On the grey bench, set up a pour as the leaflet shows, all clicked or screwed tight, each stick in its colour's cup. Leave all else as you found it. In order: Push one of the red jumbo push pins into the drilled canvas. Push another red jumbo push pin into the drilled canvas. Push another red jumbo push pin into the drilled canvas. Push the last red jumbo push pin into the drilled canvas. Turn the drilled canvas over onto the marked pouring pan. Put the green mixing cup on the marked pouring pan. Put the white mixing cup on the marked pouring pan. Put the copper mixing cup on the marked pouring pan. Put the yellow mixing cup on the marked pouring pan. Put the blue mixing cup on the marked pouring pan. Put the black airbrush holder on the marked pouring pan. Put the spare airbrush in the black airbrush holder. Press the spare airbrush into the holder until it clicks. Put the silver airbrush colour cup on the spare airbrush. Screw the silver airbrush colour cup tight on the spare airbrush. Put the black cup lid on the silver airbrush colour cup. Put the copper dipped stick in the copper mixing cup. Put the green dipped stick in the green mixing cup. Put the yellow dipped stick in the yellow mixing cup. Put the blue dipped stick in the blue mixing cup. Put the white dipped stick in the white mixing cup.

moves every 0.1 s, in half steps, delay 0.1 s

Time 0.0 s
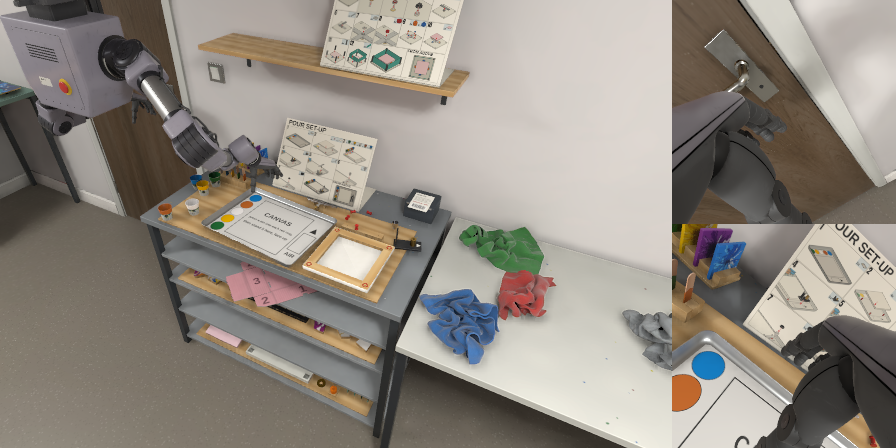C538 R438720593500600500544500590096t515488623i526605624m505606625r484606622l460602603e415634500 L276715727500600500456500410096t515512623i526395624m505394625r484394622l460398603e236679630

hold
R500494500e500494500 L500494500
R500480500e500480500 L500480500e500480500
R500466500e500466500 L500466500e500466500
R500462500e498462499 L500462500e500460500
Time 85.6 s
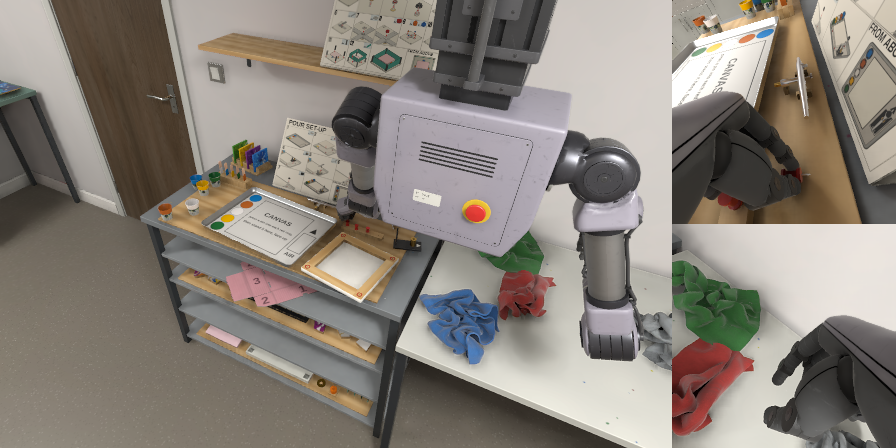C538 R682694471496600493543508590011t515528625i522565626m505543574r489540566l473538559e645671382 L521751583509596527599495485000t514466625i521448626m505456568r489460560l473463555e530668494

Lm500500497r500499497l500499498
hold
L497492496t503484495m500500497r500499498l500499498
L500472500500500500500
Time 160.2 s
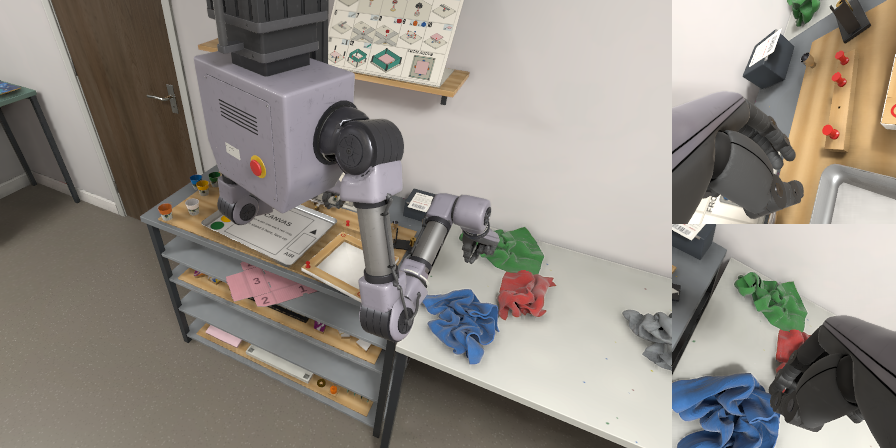C538 R601696464494600493570509571000t515543622i521553626m505549625r488542560l473539554e536672393 L508734575499598521403505475021t515471624i522435625m505435625r489460566l473462560e439678496

L527504465487524495500
L523504469489520494500
L514502482493512496500
hold
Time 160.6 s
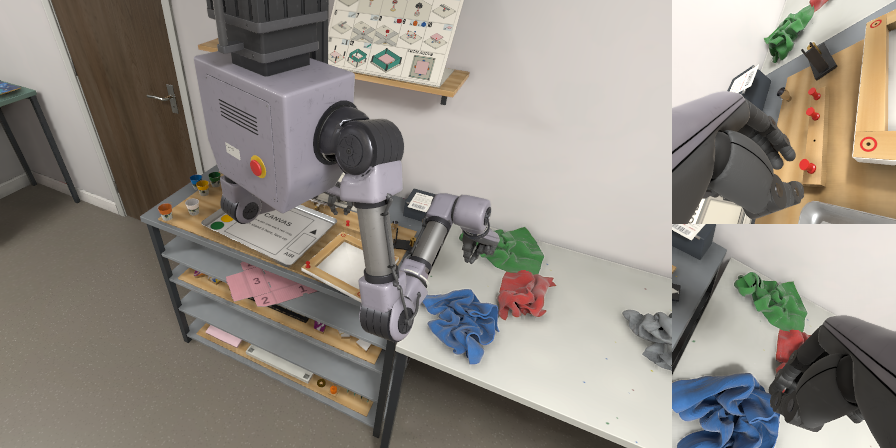C538 R601696464494600493570509571000t515543622i521553626m505549625r488542560l473539554e536672393 L514734567506599511401507492021t515471624i522435625m505435625r489460566l473462560e441679497

hold
hold
L514522507
L529544513
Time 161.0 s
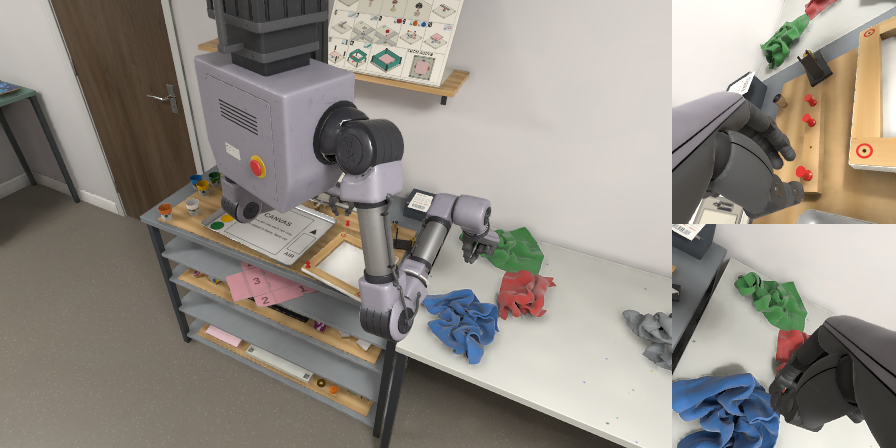C538 R601696464494600493570509571000t515543622i521553626m505549625r488542560l473539554e536672393 L515734566507599510401508493021t515471624i522435625m505435625r489460566l473462560e442679499

L534552513
L525550508
L512542504
L504534502
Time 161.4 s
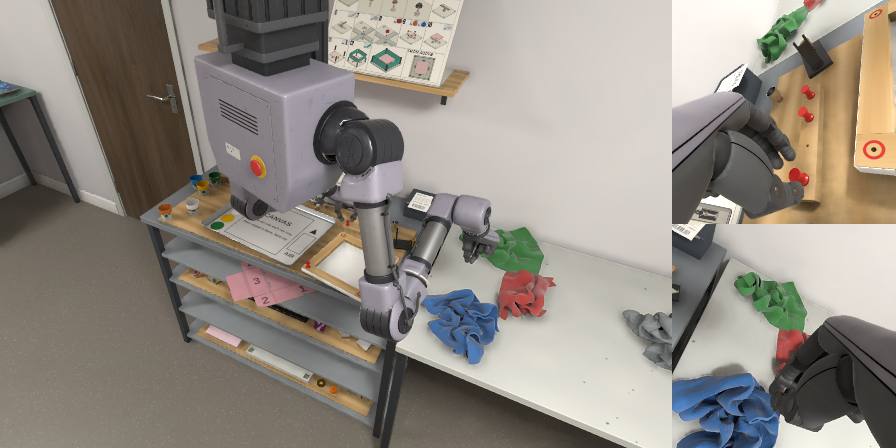C538 R601696464494600493570509571000t515543622i521553626m505549625r488542560l473539554e536672393 L521744569507599509401508493021t515471624i522435625m505435625r489460566l473462560e447678502

L500518500
hold
hold
Lt500498500i500501500m500502500
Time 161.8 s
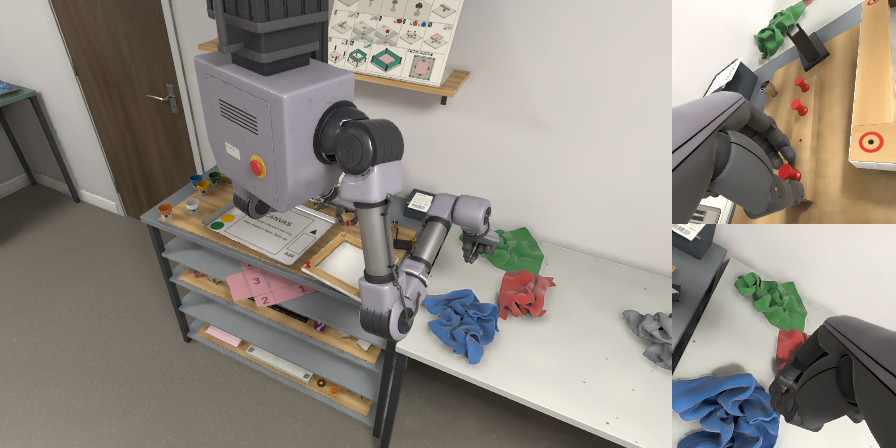C538 R601696464494600493570509571000t515543622i521553626m505549625r488542560l473539554e536672393 L521747569507599510401508493021t515471624i522435625m505435625r489460566l473462560e448678503

Lt500495500i500504500m500505500
hold
Lt500495500i500504500m500505500
Lt500495500i500504500m500505500
Lt500494500i500504500m500505500
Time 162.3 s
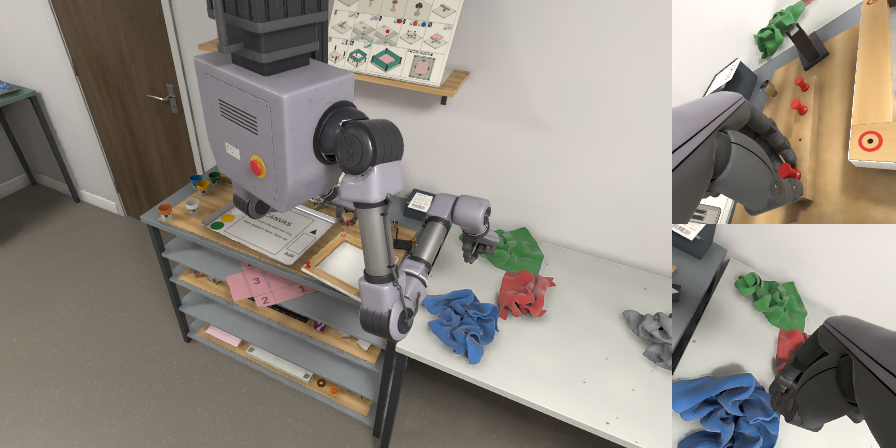C538 R601696464494600493570509571000t515543622i521553626m505549625r488542560l473539554e536672393 L521747569507599510401508493014t515469625i522439625m505440625r489460566l473462560e448678503

Lt500494500i500505500m500505500
Lt500493499i500505500m500505500
Lt500492499i500505500m500505500
Lt501495498i500501499m500501499
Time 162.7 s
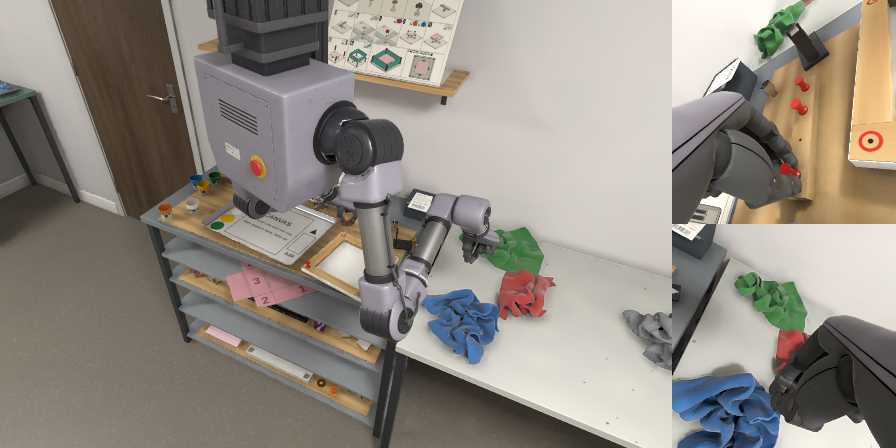C538 R601696464494600493570509571000t515543622i521553626m505549625r488542560l473539554e536672393 L521747569507599510401508493005t515465625i521444626m505446626r489460566l473462560e448678503

Lt501491497i500503498m500502498r500500499l500500499
Lt502487495i500505497m500503497r500500497l500500497
Lt502486496m500504498
Lr500500497
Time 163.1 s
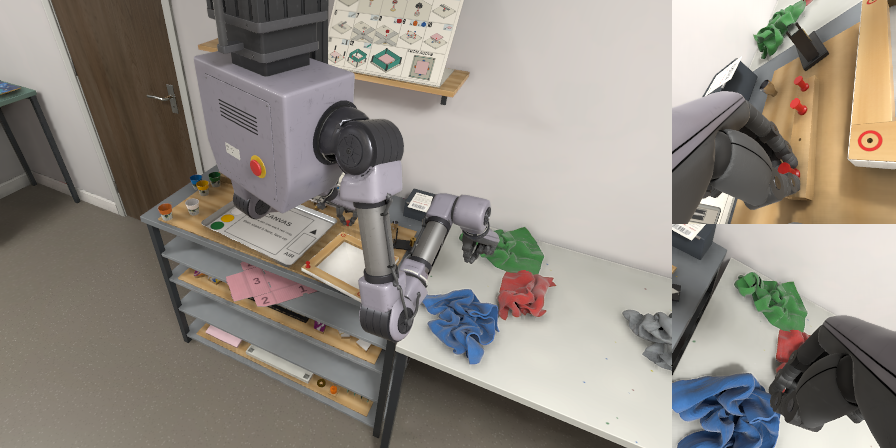C538 R601696464494600493570509571000t515543622i521553626m505549625r488542560l473539554e536672393 L521748569507599510401508493002t514463624i521444625m505447625r489460564l473462558e448678503

Lt502488496m500504498r500500497l500500498
Ll500500498
Lm500505498r500500497l500500498
Lr500499497l500500498
